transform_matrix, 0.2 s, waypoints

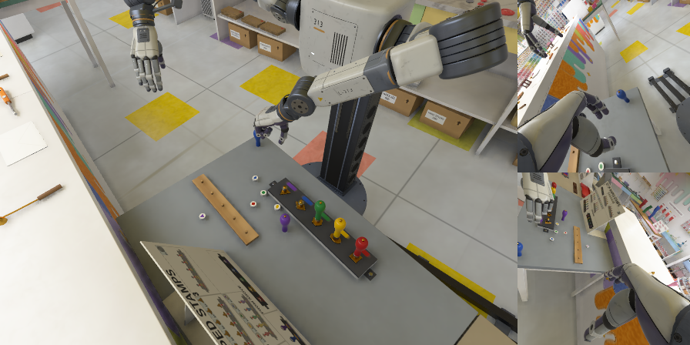R 540 -319 1112, 0 0 -100, 65 76 0, 96, tips 15 -12 123, 21 106 124, 4 106 125, -13 107 122, -28 104 102. L 411 29 991, 0 0 -100, -20 98 0, 43, tips 15 -18 124, 24 -76 126, 6 -75 125, -10 -40 66, -22 -39 59. Base. Camera 885 500 1638, -42 -48 -77, -71 70 -5
right matrix: -0.764 0.645 -0.001 0.540 0.645 0.764 -0.001 -0.319 0.000 -0.001 -1.000 1.112; gripper: 0.096; thumb: 0.015 -0.012 0.123; index: 0.021 0.106 0.124; middle: 0.004 0.106 0.125; ring: -0.013 0.107 0.122; little: -0.028 0.104 0.102
left matrix: -0.980 -0.200 -0.002 0.411 -0.200 0.980 0.002 0.029 0.001 0.002 -1.000 0.991; gripper: 0.043; thumb: 0.015 -0.018 0.124; index: 0.024 -0.076 0.126; middle: 0.006 -0.075 0.125; ring: -0.010 -0.040 0.066; little: -0.022 -0.039 0.059
base: 0.000 0.000 0.000

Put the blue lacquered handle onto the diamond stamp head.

right matrix: -0.764 0.645 0.000 0.540 0.645 0.764 0.000 -0.319 0.000 0.000 -1.000 1.113
left matrix: -0.964 -0.268 -0.002 0.407 -0.268 0.964 0.002 0.018 0.001 0.003 -1.000 0.991; thumb: 0.016 -0.018 0.124; little: -0.021 -0.039 0.058
